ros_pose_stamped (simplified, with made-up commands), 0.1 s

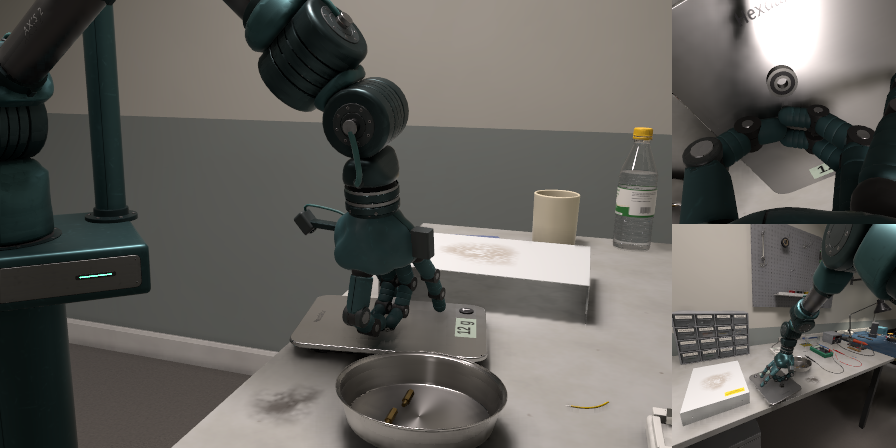R 518 407 772, -9 14 -99, -51 84 17, 0, tips 0 -8 128, 35 89 140, 12 4 130, -12 3 130, -35 82 143. Camera 1168 49 1064, -89 41 -22, 42 91 1
pose: {position: {x: 0.5175, y: 0.4067, z: 0.7719}, orientation: {x: 0.270, y: -0.959, z: -0.080, w: 0.022}}
gripper: {position: 0.0000}
thumb: {thumb_x: 0.0000, thumb_y: -0.0078, thumb_z: 0.1281}
index: {index_x: 0.0345, index_y: 0.0887, index_z: 0.1401}
middle: {middle_x: 0.0115, middle_y: 0.0037, middle_z: 0.1303}
ring: {ring_x: -0.0115, ring_y: 0.0035, ring_z: 0.1303}
little: {little_x: -0.0345, little_y: 0.0823, little_z: 0.1428}

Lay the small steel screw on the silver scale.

pose: {position: {x: 0.5177, y: 0.4068, z: 0.7718}, orientation: {x: 0.270, y: -0.959, z: -0.080, w: 0.022}}
thumb: {thumb_x: 0.0000, thumb_y: -0.0098, thumb_z: 0.1281}
index: {index_x: 0.0345, index_y: 0.0894, index_z: 0.1395}
middle: {middle_x: 0.0115, middle_y: 0.0057, middle_z: 0.1303}
ring: {ring_x: -0.0115, ring_y: 0.0055, ring_z: 0.1303}
little: {little_x: -0.0345, little_y: 0.0825, little_z: 0.1435}
